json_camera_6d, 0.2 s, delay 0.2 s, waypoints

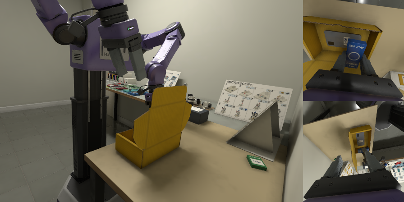R -55 -75 417, 21 82 53, -71 -24 66, 70. L 32 86 674, 9 99 6, 73 -11 68, 43. Base. Camera 1106, 9 -96 -25
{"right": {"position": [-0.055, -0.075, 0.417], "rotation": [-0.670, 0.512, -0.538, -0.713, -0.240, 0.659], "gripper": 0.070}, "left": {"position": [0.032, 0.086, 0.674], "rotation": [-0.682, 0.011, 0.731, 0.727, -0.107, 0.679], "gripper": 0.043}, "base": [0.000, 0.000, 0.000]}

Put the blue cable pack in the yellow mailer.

{"right": {"position": [-0.056, -0.075, 0.417], "rotation": [-0.670, 0.507, -0.542, -0.713, -0.237, 0.659], "gripper": 0.070}, "left": {"position": [-0.011, 0.097, 0.627], "rotation": [-0.667, 0.014, 0.745, 0.740, -0.100, 0.665], "gripper": 0.033}, "base": [0.000, 0.000, -0.001]}
